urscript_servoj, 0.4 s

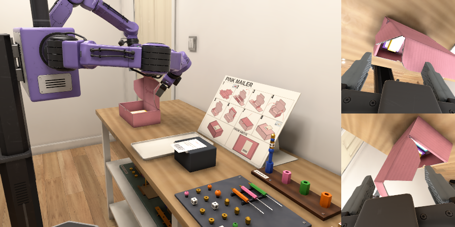R joints 87 47 84 94 -37 -55 94, 549 -57 207, 6 76 -64, -76 -38 -53, 94. L joints 148 9 1 91 28 -69 20, 542 229 269, -1 -27 -96, 17 -95 26, 94. Torso joints 786. Base. Camera -115 -1159 474, 51 80 -30, 84 -54 0
servoj([1.5259, 0.8190, 1.4648, 1.6387, -0.6544, -0.9541, 1.6401]) # right
rq_move(0) # right
servoj([2.5764, 0.1529, 0.0221, 1.5863, 0.4858, -1.2015, 0.3525]) # left
rq_move(0) # left
set_torso([0.786])
set_base([0.000, 0.000, 0.0000])

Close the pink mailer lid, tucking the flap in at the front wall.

servoj([1.5278, 0.8100, 1.4564, 1.6484, -0.6670, -0.9342, 1.6470]) # right
servoj([2.3975, 0.3415, 0.0235, 1.4090, 0.6491, -1.3826, 0.4777]) # left
set_base([0.000, 0.000, 0.0002])
